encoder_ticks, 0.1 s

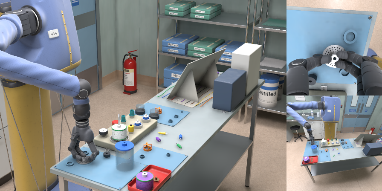R joints 96 62 -123 116 -64 -9 -38, 603 -417 -28, 0 0 -100, -100 1 0, 10, tips 0 -19 158, 15 15 160, -15 13 160. Torso joints 795. Base. Camera 1766 -1875 1052, -46 80 -38, 87 50 0
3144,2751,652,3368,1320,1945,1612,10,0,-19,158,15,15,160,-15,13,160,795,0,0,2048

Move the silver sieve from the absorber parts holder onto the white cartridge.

3165,2758,663,3384,1295,1958,1624,0,0,-15,157,15,11,159,-15,10,159,795,0,0,2048
